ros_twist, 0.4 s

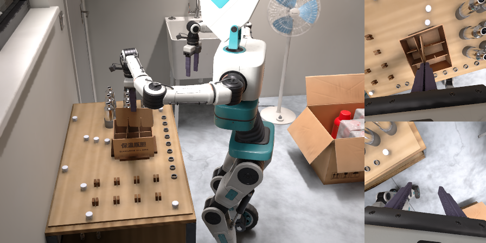R 341 -392 198, 1 1 -100, -29 -96 -2, 78. L 499 154 234, -1 1 -100, 18 -98 -1, 2. Base. Camera -96 1693 1145, 20 -83 -51, -97 -23 0

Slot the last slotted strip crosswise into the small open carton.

right_twist: {linear: {x: -0.013, y: -0.024, z: 0.000}, angular: {x: -0.02, y: 0.04, z: -0.12}}
right_gripper: {position: 0.078}
left_twist: {linear: {x: 0.055, y: -0.079, z: 0.001}, angular: {x: 0.00, y: 0.01, z: 0.38}}
left_gripper: {position: 0.000}
cmd_vel: {linear: {x: 0.000, y: 0.000}, angular: {z: 0.000}}
